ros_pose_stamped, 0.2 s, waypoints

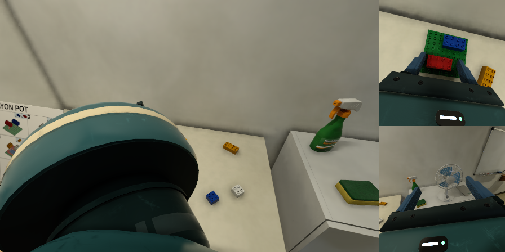R 456 -237 1253, 89 45 -7, 45 -84 30, 110. L 200 699 784, 45 48 -76, 73 -68 1, 76. Base. Head 62 38. Camera 70 76 1288, 37 70 -61, 88 -47 0
right_pose: {position: {x: 0.4563, y: -0.2368, z: 1.2530}, orientation: {x: -0.676, y: -0.278, z: -0.680, w: 0.056}}
right_gripper: {position: 0.1100}
left_pose: {position: {x: 0.2003, y: 0.6989, z: 0.7844}, orientation: {x: -0.859, y: -0.375, z: -0.321, w: 0.137}}
left_gripper: {position: 0.0762}
base: {forward: 0.0000, left: 0.0000, turn_left: 0.000}
head: {pan: 1.081, tilt: 0.662}

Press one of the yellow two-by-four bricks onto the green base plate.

right_pose: {position: {x: 0.4564, y: -0.2370, z: 1.2527}, orientation: {x: -0.676, y: -0.278, z: -0.680, w: 0.056}}
left_pose: {position: {x: 0.2207, y: 0.6852, z: 0.8217}, orientation: {x: -0.877, y: -0.346, z: -0.316, w: 0.111}}
base: {forward: 0.0001, left: 0.0000, turn_left: 0.000}
head: {pan: 1.080, tilt: 0.662}
